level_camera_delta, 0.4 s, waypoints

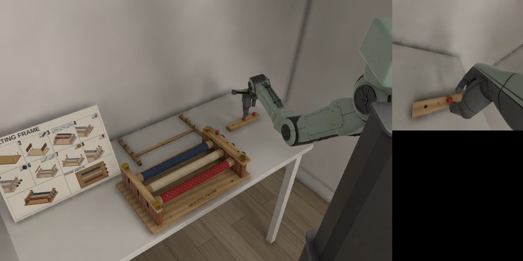R 277 972 1355, -1 100 -1, 7 1 100, 16, tips 20 32 148, 20 81 150, 8 52 89, -13 49 80. Base. Camera 1871, 2 63 78, 100 -4 0

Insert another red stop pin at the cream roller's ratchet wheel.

R502501504501500499499t500500500i500500499m500500500r500500499
